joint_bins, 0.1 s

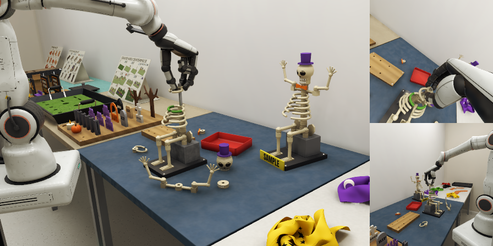R joints -2 -7 110 7 52 -49, 573 91 293, 0 -1 -100, 89 45 0, 14, tips 22 48 176, 34 82 178, 9 84 178, -14 58 85, -30 57 77. Torso joints 442. Camera 414 -1126 542, 13 94 -30, 98 -16 -7

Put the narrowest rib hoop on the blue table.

129 129 122 125 135 127 0 128 128 128 128 128 128 128 128 128 128 128 127 128 128 127 128
